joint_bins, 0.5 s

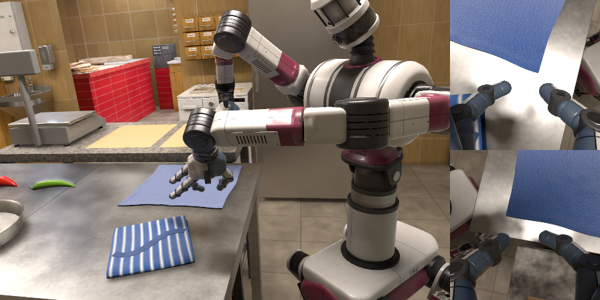R joints 143 1 -73 135 -113 86 90, 330 -397 50, 29 48 -83, 86 -52 0, 32, tips 0 -26 144, 23 102 129, 0 23 146, -23 102 129. L joints 110 6 82 58 133 77 -165, 601 -95 51, -29 -48 -83, -85 52 -1, 31, tips 0 25 145, 23 -98 133, 0 -23 146, -23 -98 133. Torso joints 152. Camera 1024 667 446, -50 -80 -32, -83 55 -8

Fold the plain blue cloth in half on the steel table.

114 106 157 145 164 111 129 65 128 128 128 128 128 128 128 128 128 128 128 128 124 116 119 140 115 108 145 64 128 128 128 128 127 127 128 128 128 128 127 127 128
